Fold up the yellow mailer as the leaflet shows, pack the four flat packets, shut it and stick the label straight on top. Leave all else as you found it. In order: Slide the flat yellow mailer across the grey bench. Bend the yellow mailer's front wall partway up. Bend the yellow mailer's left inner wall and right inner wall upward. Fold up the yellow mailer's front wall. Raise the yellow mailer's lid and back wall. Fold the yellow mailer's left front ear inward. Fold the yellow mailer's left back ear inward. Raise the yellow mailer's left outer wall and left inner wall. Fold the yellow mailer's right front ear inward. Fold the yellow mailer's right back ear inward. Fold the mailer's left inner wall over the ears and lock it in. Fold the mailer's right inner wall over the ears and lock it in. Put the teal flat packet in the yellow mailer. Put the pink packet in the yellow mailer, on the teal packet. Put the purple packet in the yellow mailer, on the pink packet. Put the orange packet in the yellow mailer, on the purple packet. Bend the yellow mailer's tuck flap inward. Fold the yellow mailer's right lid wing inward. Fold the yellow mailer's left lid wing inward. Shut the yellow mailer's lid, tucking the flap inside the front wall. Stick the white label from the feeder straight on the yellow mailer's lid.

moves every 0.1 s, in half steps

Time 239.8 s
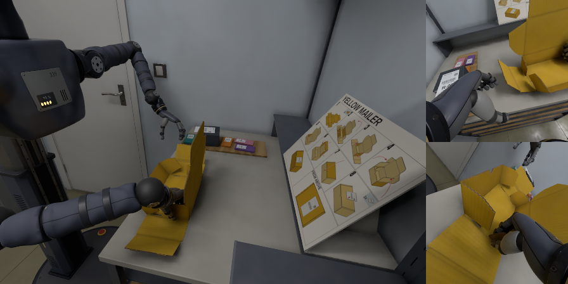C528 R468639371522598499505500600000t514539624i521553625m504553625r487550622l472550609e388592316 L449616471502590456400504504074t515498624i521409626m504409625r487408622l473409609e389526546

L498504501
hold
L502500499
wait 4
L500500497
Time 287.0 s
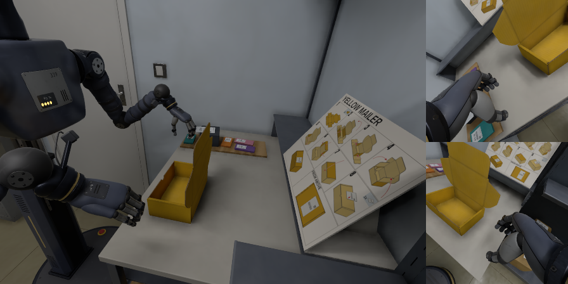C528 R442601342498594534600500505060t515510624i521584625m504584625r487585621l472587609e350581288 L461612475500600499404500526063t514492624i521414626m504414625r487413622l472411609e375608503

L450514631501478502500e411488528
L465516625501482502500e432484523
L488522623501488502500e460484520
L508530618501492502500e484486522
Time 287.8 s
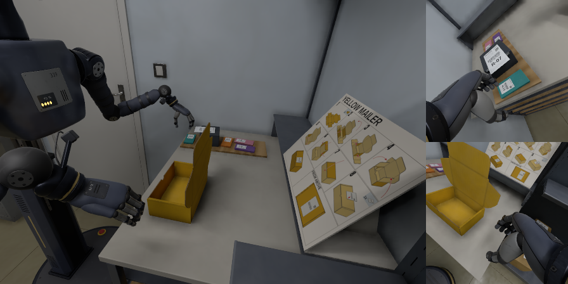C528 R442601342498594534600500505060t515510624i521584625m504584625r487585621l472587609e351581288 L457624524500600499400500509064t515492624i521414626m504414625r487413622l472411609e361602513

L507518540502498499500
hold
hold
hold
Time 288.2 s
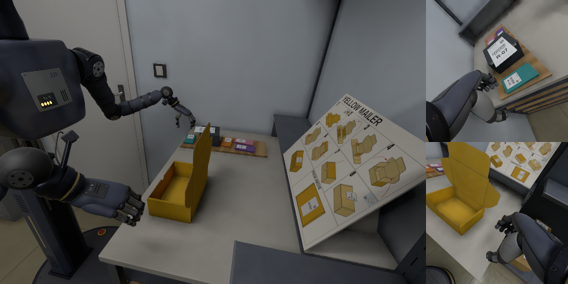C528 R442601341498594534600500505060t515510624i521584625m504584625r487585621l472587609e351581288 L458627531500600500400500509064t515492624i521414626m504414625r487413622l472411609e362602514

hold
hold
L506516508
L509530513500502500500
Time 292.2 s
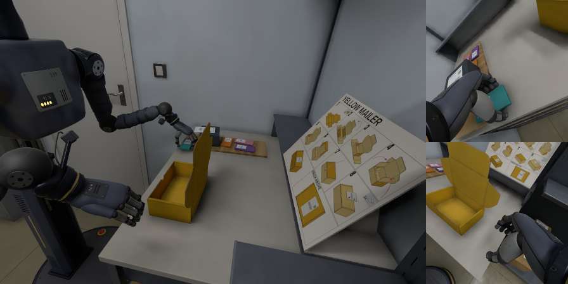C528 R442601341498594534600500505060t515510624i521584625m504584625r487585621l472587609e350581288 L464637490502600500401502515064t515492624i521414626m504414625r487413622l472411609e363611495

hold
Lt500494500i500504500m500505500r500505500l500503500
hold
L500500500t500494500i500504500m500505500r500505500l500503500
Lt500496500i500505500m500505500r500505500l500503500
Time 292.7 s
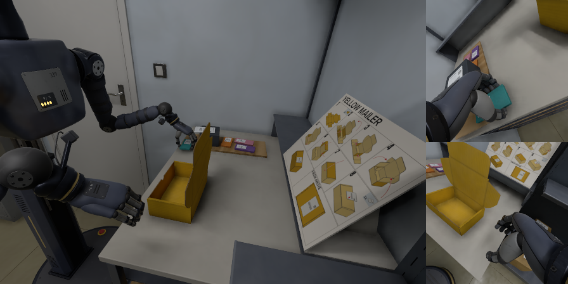C528 R442601341498594534600500505060t515510624i521584625m504584625r487585621l472587609e351581288 L464637490502600500401502515055t515487624i521418626m504418625r487418622l473415610e363611495

Lt500501500m501500500r500505500l500504500
Lt501500500i501500500m501500500r500505500l500505500
Lt501491499i500502499m500501499r500501500l500504500
Lt501483498i500507499m500504499r500502499
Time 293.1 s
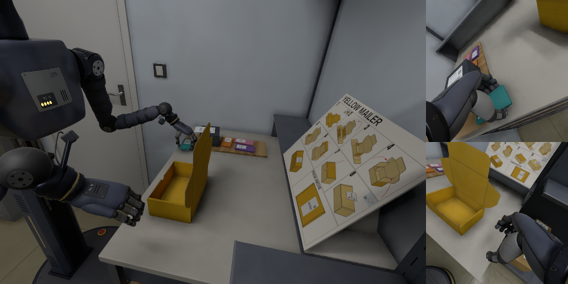C528 R442601341498594534600500505060t515510624i521584625m504584625r487585621l472587609e351581288 L464637490502600500401502515054t515488624i521419625m504419625r487421622l473420610e363611495

Lt501478497i500510499m500506499r501503499
Lt500481497
Lt500480497i500512499m500507499l500502500
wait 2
L499488498
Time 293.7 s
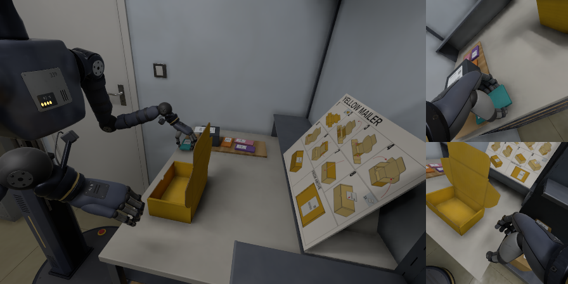C528 R442601341498594534600500505060t515510624i521584625m504584625r487585621l472587609e351581288 L464638490502600500401502515050t516486624i521420625m504420625r488421621l473423610e363611495

L499476496
L498464484
L495456469
L494450448
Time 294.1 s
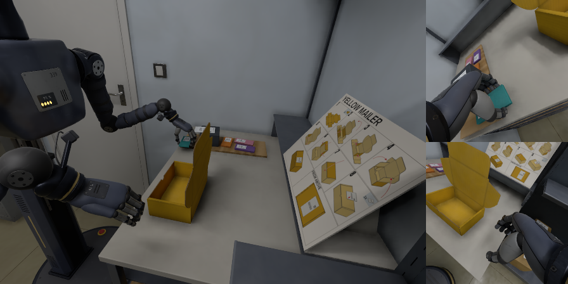C528 R442601342498594534600500505060t515510624i521584625m504584625r487585621l472587609e351581288 L463632487502600500401502515050t516486624i521420625m504421625r488421621l473423610e365612495

L498446427
L513444413500504503500
L529442407501508504500
L538450400500508503500e593504454
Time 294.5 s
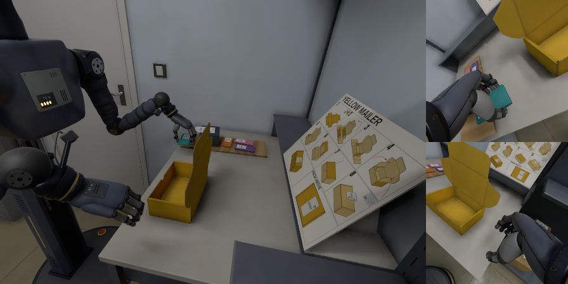C528 R442601341498594534600500505060t515510624i521584625m504584625r487585621l472587609e351581288 L466618468501600500402501517050t516486624i521420625m504421625r488421621l473423610e377613490

L539462392500508503500e585500440
L527478378e567496443
L512492367500502500500e554492463
L502500354e554488473
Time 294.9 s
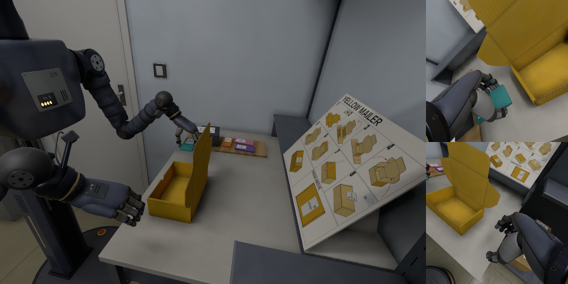C528 R442601341498594534600500505060t515510624i521584625m504584625r487585621l472587609e351581288 L471613446499600500402499521050t516486624i521420625m504421625r488421621l473423610e393612479

L498502345e568478477
L494506350e567476470
L489512364e565472467
L486520383e557472476
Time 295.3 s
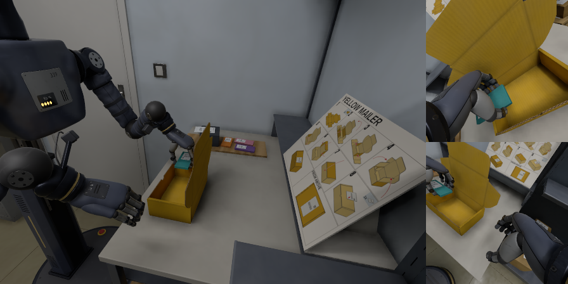C528 R442602341498594534600500505060t515510624i521584625m504584625r487585621l472587609e351581288 L471614410500600501402500521050t516486624i521420625m504421625r488421621l473423610e407607472

L485536409e547474490
L487568432e521488495
L490590450e490506490
L493584470e477514492
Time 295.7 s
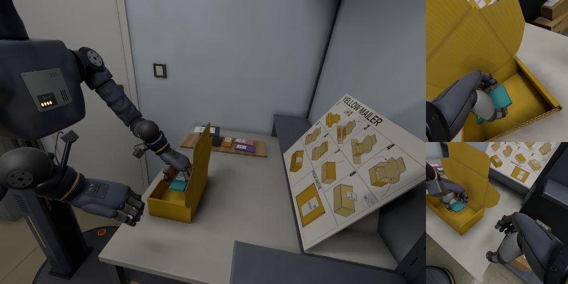C528 R442601341498594534600500505060t515510624i521584625m504584625r487585621l472587609e351581288 L468625395500600501402500521050t516486624i521420625m504421625r488421621l473423610e412604469

L495564486e479512498
L499546496
L500534500
L500518500
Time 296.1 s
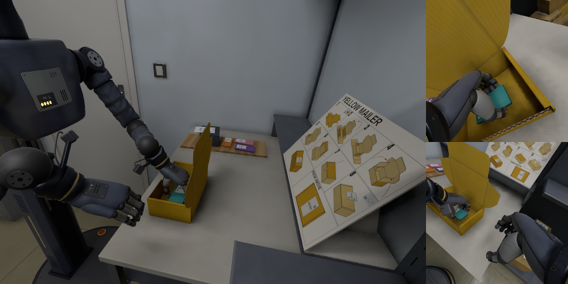C528 R442601341498594534600500505060t515510624i521584625m504584625r487585621l472587609e350581288 L468639392500600500402500521050t516486624i521420625m504421625r488421621l473423610e409606469

hold
hold
hold
Lt500489499i500506500m500503500r500502500
Lt499500500i500501500m500501500r500501500
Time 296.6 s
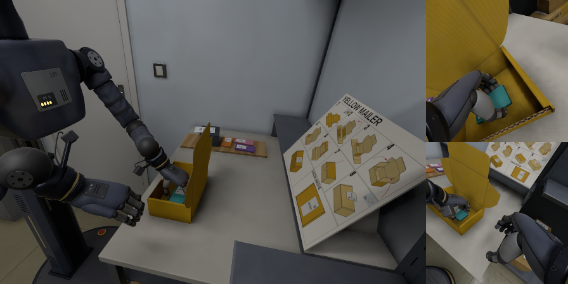C528 R442601341498594534600500505060t515510624i521584625m504584625r487585621l472587609e350581288 L468639391500600500402500521051t516486624i521420626m504420625r488421621l473423610e409606469

Lt500502500i500499500m500499500r500498500l500498500
Lt500502500i500497500m500497500r500497500l500497500
Lt500502500i500496500m500496500r500495500l500495500
Lt500507500i500492500m500492500r500492500l500490500
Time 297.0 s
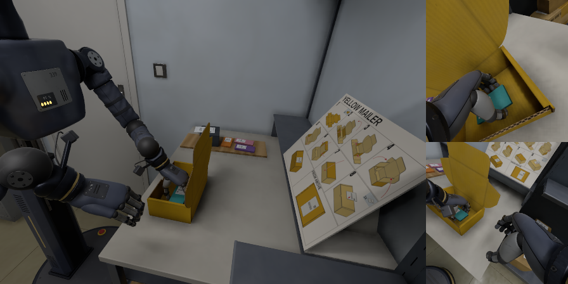C528 R442601341498594534600500505060t515510624i521584625m504584625r487585621l472587609e350581288 L468639392500600500402500521058t515490624i521416626m504417625r488417621l473418610e409606469

Li500495500m500494500l500493500
Lt500504500l500496500
Ll500498499
hold
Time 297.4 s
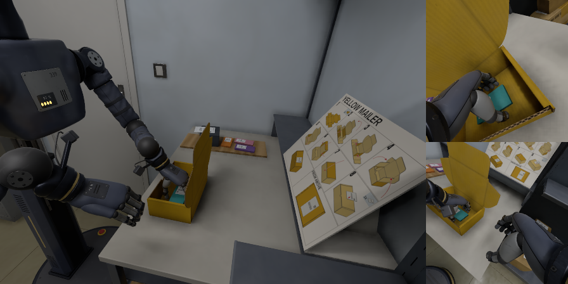C528 R442601341498594534600500505060t515510624i521584625m504584625r487585621l472587609e350581288 L468639392500600500402500521068t515495624i521412626m504412625r488412621l473412609e409606469

L500482503l500497499
L499448506
L500420510
L499408513
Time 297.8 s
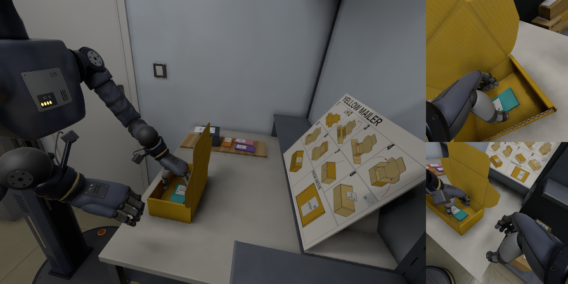C528 R442601341498594534600500505060t515510624i521584625m504584625r487585621l472587609e350581288 L468629393500600500402500521068t515495624i521412626m504412625r488411621l473409609e411605469

L501420522
L506446535e521486522
L513468568501498502500t500497500m500501500r500501500l500501500
L524478607500496500500t500492500i499503500m500502500
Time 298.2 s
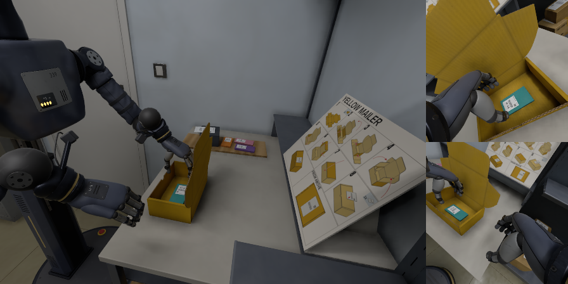C528 R442602341498594534600500505060t515510624i521584625m504584625r487585621l472587609e350581288 L470616404500600500402500520066t515493624i521412626m504412625r488412621l473410609e415602474

L529482637500494500500t500497500i500501500m500501500r500502500l500501500
L533486660500492500500t500492500i500504500m500503500r500501500
L535488666500490500500t499503500i500501500m500501500r500501500l500501501
L534490661500488500500e464462616
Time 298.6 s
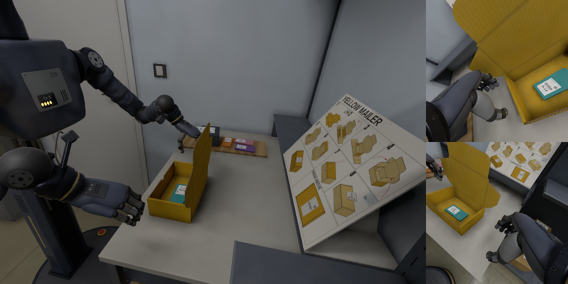C528 R442601342498594534600500505060t515510624i521584625m504584625r487585621l472587609e350581288 L476613434500600500401500515058t515488625i521415626m504414625r488413621l473410609e409599498

L537492644501482502500i500499500
L544494621501470502500
L560496602500452500500l499500500
L577498592502434499500
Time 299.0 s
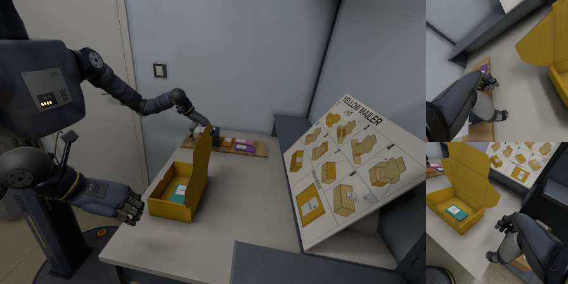C528 R442601342498594534600500505060t515510624i521584625m504584625r487585621l472587609e350581288 L488612465500600499401500485063t515493624i521415626m504414625r488413621l473412609e406593511

L587498592502424499500
L588498596502426499500
L587500605502430499500
L589502618502434499500e561466475
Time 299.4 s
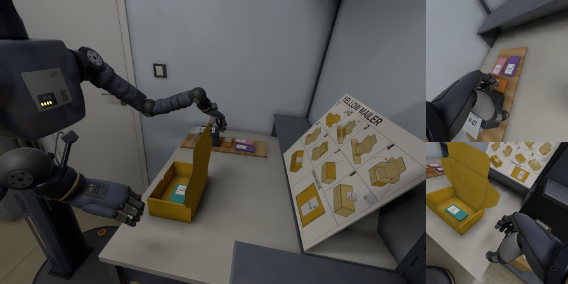C528 R442601341498594534600500505060t515510624i521584625m504584625r487585621l472587609e350581288 L507612487500600499423499436063t515493624i521415626m504414625r488413621l472411609e416591503

L585504626502438499500e563454478
L580506625502444499500
L563512613502450499500
L537520594502458499500
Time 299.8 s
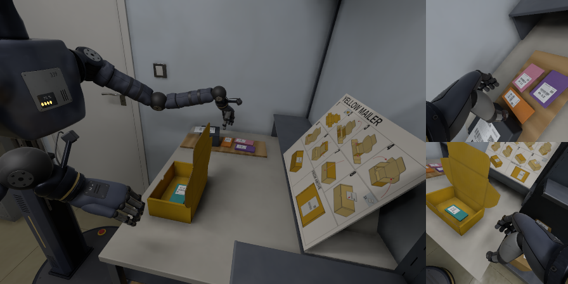C528 R442601341498594534600500505060t515510624i521584625m504584625r487585621l472587609e350581288 L522614513499600498454498411063t515493624i521415626m504414625r488413621l472411609e429580498

L514532577504468499500
L498546561504476499500
L494542539502484499500
L497520517
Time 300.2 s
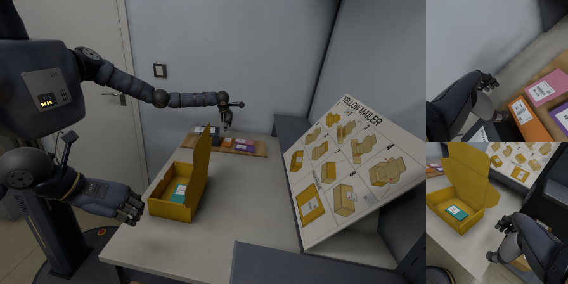C528 R442601342498594534600500505060t515510624i521584625m504584625r487585621l472587609e350581288 L522622525500600499468499405063t515493624i521415626m504414625r488413621l472411609e433576497

hold
hold
L499500498
hold
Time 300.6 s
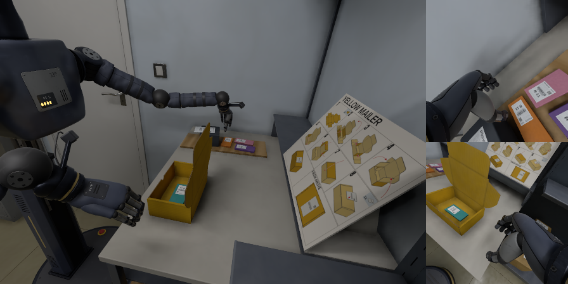C528 R442601341498594534600500505060t515510624i521584625m504584625r487585621l472587609e350581288 L522622525500600500468500405063t515493624i521415626m504414625r488413621l472411609e433576497

hold
B505500498
B517500493
B531500487
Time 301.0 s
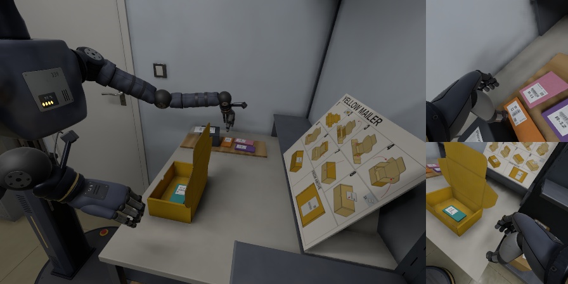C528 R444601339500594533600499503060t515510624i521584625m504584625r487585621l472587609e352581287 L527621521501600499467500406063t515493624i521415626m504414625r488413621l472411609e437576495

B539500485
R512506496501500502500 L509508496501500502500 B537500486
L502502499 B524500490
hold
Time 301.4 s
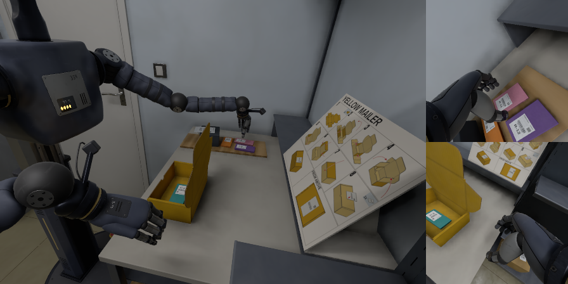C528 R458603331499594534600501500060t515510624i521584625m504584625r487585621l472587609e361581283 L547624510499600500463500407063t515493624i521415626m504414625r488413621l472411609e454576488

hold
hold
hold
hold
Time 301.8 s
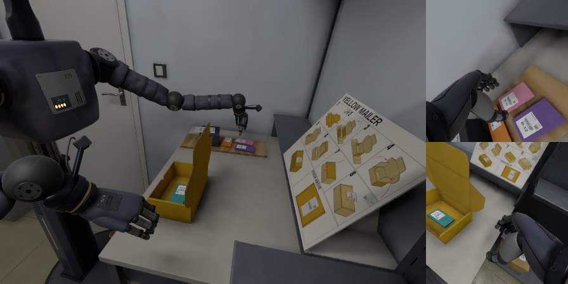C528 R453601333501594534600499500060t515510624i521584625m504584625r487585621l472587609e361581283 L543621512501600500463500407063t515493624i521415626m504414625r488413621l472411609e453576488

hold
hold
hold
hold
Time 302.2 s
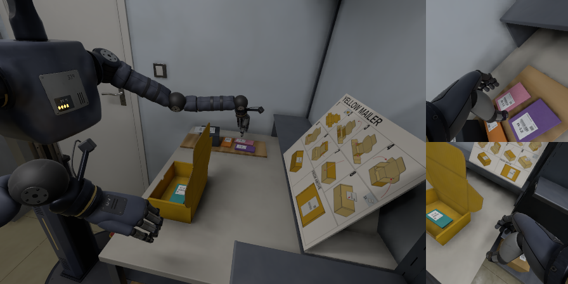C528 R455601332500594534600500500060t515510624i521584625m504584625r487585621l472587609e361581283 L544622511500600500463500407063t515493624i521415626m504414625r488413621l472411609e454576488

hold
L509520498500498500500i500499500
L513536501500494500500
L512542503500492500500
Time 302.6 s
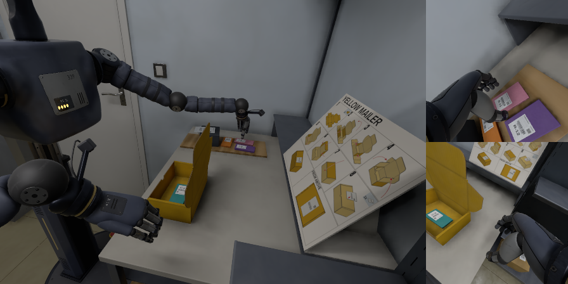C528 R455602332500594534600500500060t515510624i521584625m504584625r487585621l472587609e361581284 L546627511500600500466500406064t515493624i521414626m504414625r488413621l472411609e455575486

L511542505500494500500
L506538501502496499500
L503532500502498499500
L502526499
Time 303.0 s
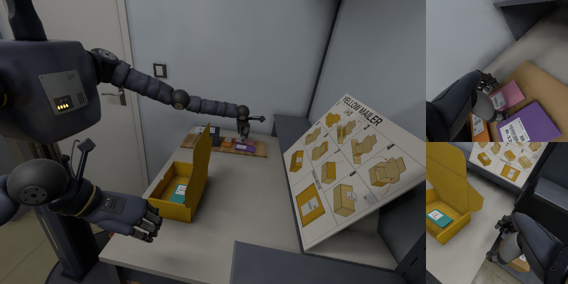C528 R455602332500594534600500500060t515510624i521584625m504584625r487585621l472587609e361581284 L547635511500600500468500405064t515493624i521414626m504414625r488413621l472411609e460571480

L500520500
L498510501
hold
hold
L500500500t500496500i500503500m500504500r500504500l500503500
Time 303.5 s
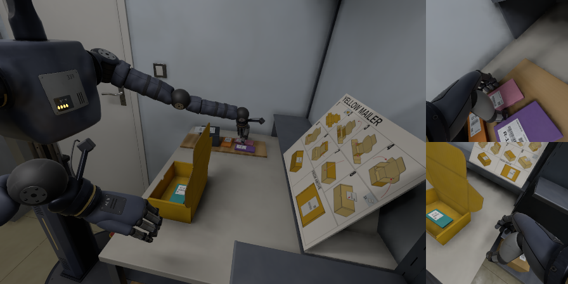C528 R455601332500594534600500500060t515510624i521584625m504584625r487585621l472587609e361581283 L547637511500600500468500405064t515493624i521414626m504414625r488413621l472411609e460570479

Li500504500m500505500r500505500l500504500
Lt500495500i500504500m500505500r500505500l500504500
Lt500496500i500504500m500505500r500505500l500504500
Lt500496500i500505500m500505500r500505500l500504500
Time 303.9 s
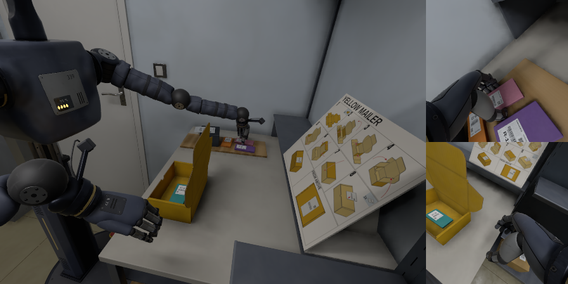C528 R455602332500594534600500500060t515510624i521584625m504584625r487585621l472587609e361581283 L547637511500600500468500405055t515488625i521418626m504419625r488419621l472417609e460570479

Lt500501500i500505500m499500500r500505500l500504500
Li500501500m500499500r499500500l500504500
Lt500493499i500502499m500502499r500501500l500504500
Lt501485498i500505499m500504499
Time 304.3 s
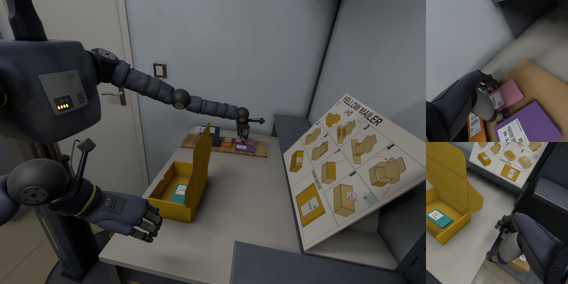C528 R455601332500594534600500500060t515510624i521584625m504584625r487585621l472587609e361581284 L547637511500600500468500405054t515489624i521421626m504420625r487421622l472422609e460570479

Lt501480498i500508499m500506499r500502500
Lt501483498i500509499r500503500
Lt500483498i500511499m500507499l500502500
hold
Lt500483498r500503499
Li499510499
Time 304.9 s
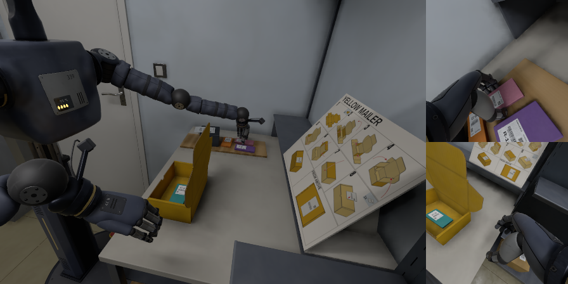C528 R455601332500594534600500500060t515510624i521584625m504584625r487585621l472587609e361581284 L547637511500600500468500405051t516487624i521421625m504422625r487422622l472425609e460570479

hold
hold
hold
L501500502
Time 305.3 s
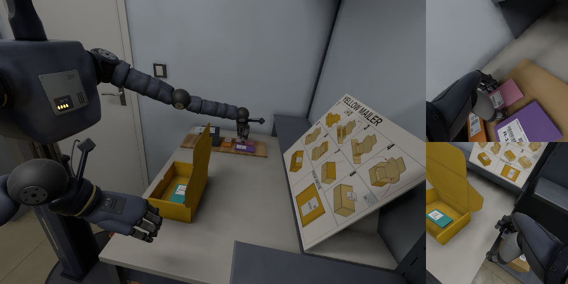C528 R455601332500594534600500500060t515510624i521584625m504584625r487585621l472587609e361581284 L547637511500600500468500405051t516487624i521421625m504422625r487422621l472425609e460570479

hold
hold
Lt499482497i500509499
hold
L500494500
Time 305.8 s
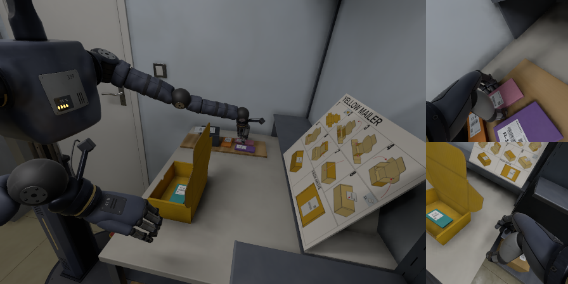C528 R455601332500594534600500500060t515510624i521584625m504584625r487585621l472587609e361581284 L547637511500600500468500405051t515487624i521421625m504422625r487422621l472425609e461569478

L500482500
L498468497500502500500
L494452492500504500500
L488442484500510500500
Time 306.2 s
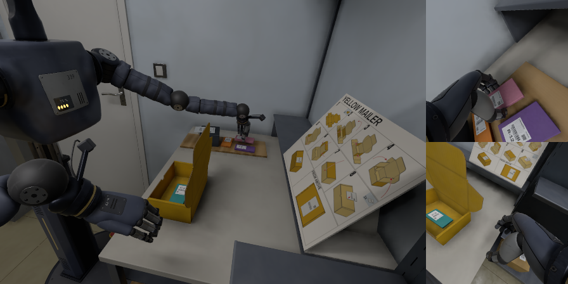C528 R455602332500594534600500500060t515510624i521584625m504584625r487585621l472587609e361581283 L547631511500600500467500406051t515487624i521421625m504422625r487422621l472425609e458573482

L479438471500518500500
L465444456498528501500
L449454438498534501500
L433464423498540501500
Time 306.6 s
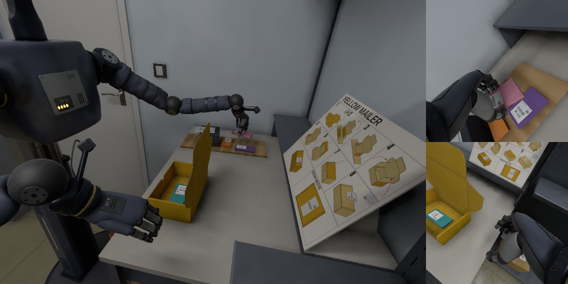C528 R455602332500594534600500500060t515510624i521584625m504584625r487585621l472587609e361581283 L540619501501600500450500414051t515487624i521421625m504422625r487422621l472425609e447583491

L417470407500546500500e431542548
L403474395500552500500
L392480393500558503500
L385488398498562504500
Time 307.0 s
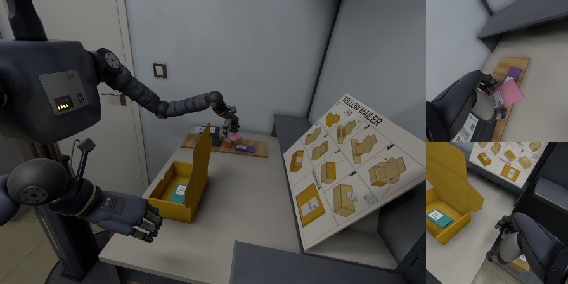C528 R455601332500594534600500500060t515510624i521584625m504584625r487585621l472587609e361581283 L523613482501600501425502434051t515487624i521421625m504422625r487422621l472425609e432592500

L376496412500566503500
L368500428500568503500
L364502433497568502500e416488564
L375502431497564502500e430482554
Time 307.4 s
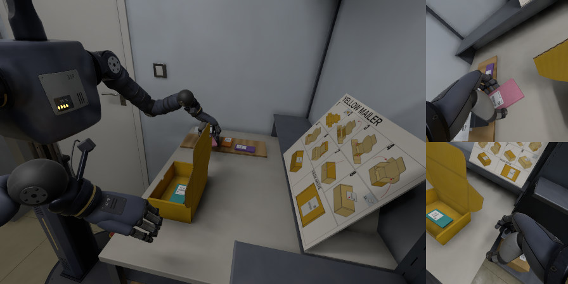C528 R455602332500594534600500500060t515510624i521584625m504584625r487585621l472587609e361581283 L495612464501600501403501477051t515487624i521421625m504422625r487422621l472425609e414593513

L408504411498550501500e474500512
L444506390498534501500t498482498m501506499
L465506364500524503500
L472506347500518503500
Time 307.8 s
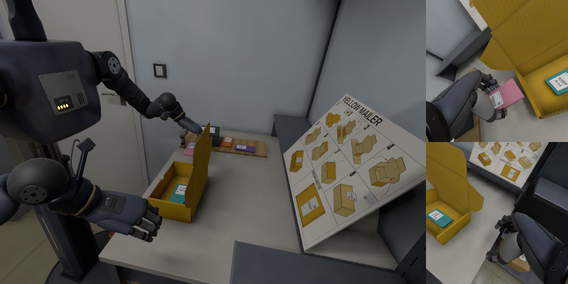C528 R455601332500594534600500500060t515510624i521584625m504584625r487585621l472587609e361581283 L476613440500600500401500513051t514487624i521422625m504422625r487422621l472425609e415597507

L471506345498514501500
L470508358498510501500
L476516389500506500500t501482498i500509499
L482530419
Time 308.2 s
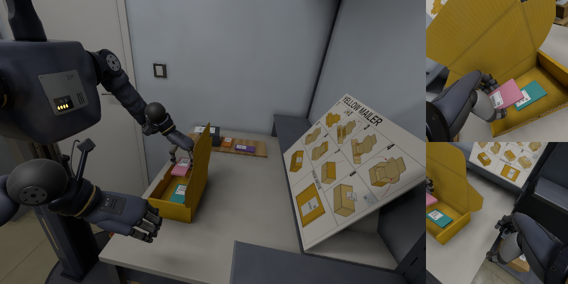C528 R455602332500594534600500500060t515510624i521584625m504584625r487585621l472587609e361581283 L471615409500600501402500520051t513487624i521422625m504422625r487422621l472425609e423606481

L487558442
L490576460
L493572478
L497558490e483504510
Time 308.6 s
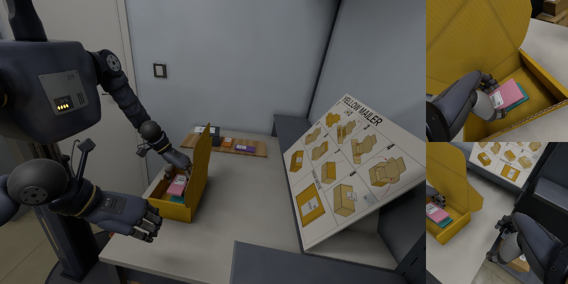C528 R455601332500594534600500500060t515510624i521584625m504584625r487585621l472587609e361581283 L469629400500600501402500521051t514487624i521422625m504422625r487422621l472425609e419610476

L500542497
L503530500
L500516500
L498506501
